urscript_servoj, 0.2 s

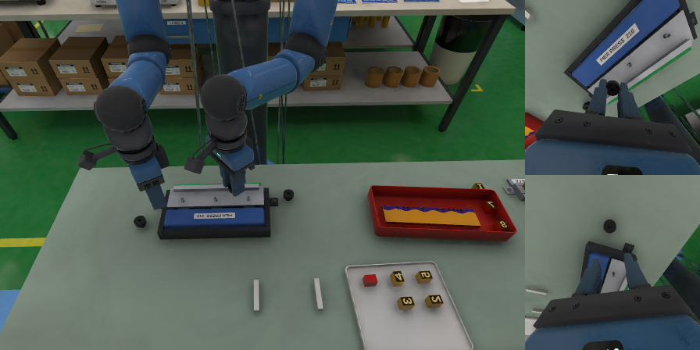R joints -8 4 104 0 -108 -111, 454 -164 87, 0 0 -100, -87 -49 0, 42. L joints -31 10 98 0 -108 162, 431 3 92, 0 1 -100, -76 -65 -1, 23. Torso joints 743. Base. Camera 889 68 631, -67 0 -74, 0 100 0
servoj([-0.1362, 0.0718, 1.8108, 0.0012, -1.8812, -1.9412]) # right
rq_move(140) # right
servoj([-0.5486, 0.1669, 1.7089, -0.0067, -1.8782, 2.8202]) # left
rq_move(193) # left
set_torso([0.743])
set_base([0.000, 0.000, 0.0000])

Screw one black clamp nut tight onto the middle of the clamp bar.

servoj([-0.0403, 0.0981, 1.7366, -0.0027, -1.8265, -2.2826]) # right
servoj([-0.6038, 0.2107, 1.6467, -0.0023, -1.8572, 2.8770]) # left
rq_move(255) # left
set_base([0.000, 0.000, -0.0001])
